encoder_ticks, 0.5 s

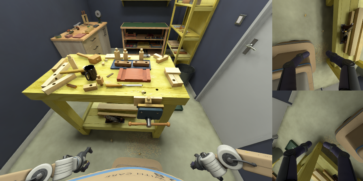R joints 34 55 -95 108 -37 -59 -9, 207 -369 636, 18 -21 -96, -62 74 -28, 32, tips 0 -25 146, 0 24 146. L joints -5 56 -66 110 3 -51 -106, 176 320 621, 28 0 -96, 96 0 28, 46, tips 0 31 146, 0 -31 146. Torso joints 491. Base. Head 4 46. Camera 100 6 1361, 70 5 -72, 7 -100 0
2437,2673,964,3273,1623,1376,1949,32,0,-25,146,0,24,146,1992,2683,1302,3299,2081,1465,843,46,0,31,146,0,-31,146,491,0,0,2048,2091,2569

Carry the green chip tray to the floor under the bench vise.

2437,2672,965,3272,1622,1377,1949,32,0,-25,147,0,24,147,1993,2683,1302,3298,2079,1465,844,45,0,31,146,0,-31,146,491,6,-101,2141,2091,2569
